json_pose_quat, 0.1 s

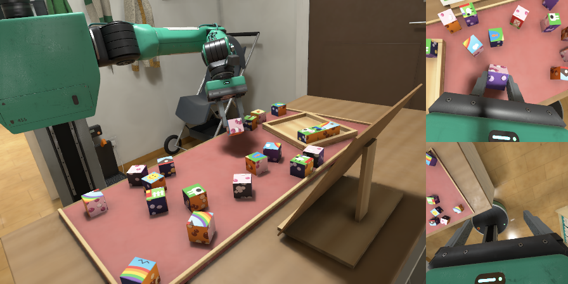R 513 -198 331, 0 0 -100, 0 -100 0, 110. L 412 449 102, 51 -13 -85, -26 -97 -1, 39. Base. Camera 1077 72 385, -83 38 -41, 46 88 -11
{"right": {"position": [0.513, -0.198, 0.331], "rotation": [0.001, 1.000, 0.000, -0.001], "gripper": 0.110}, "left": {"position": [0.412, 0.449, 0.102], "rotation": [0.030, 0.954, -0.126, 0.269], "gripper": 0.039}, "base": [0.000, 0.000, 0.000]}

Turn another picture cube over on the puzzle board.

{"right": {"position": [0.514, -0.199, 0.331]}, "left": {"position": [0.414, 0.448, 0.102], "rotation": [0.046, 0.917, -0.125, 0.376], "gripper": 0.035}, "base": [0.000, 0.000, -0.001]}
